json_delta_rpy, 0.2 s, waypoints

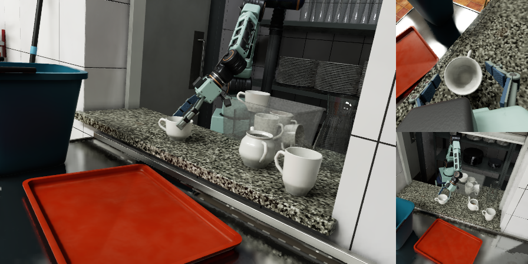R 505 -187 64, 18 -59 -79, -96 -29 0, 125. Camera 1609 20 334, -96 -12 -26, -15 98 11

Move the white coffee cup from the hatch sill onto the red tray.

{"arm": {"position": {"x": -0.3, "y": 0.1, "z": 0.1}, "rotation": {"roll": 0.1, "pitch": 0.0, "yaw": 0.1}}}
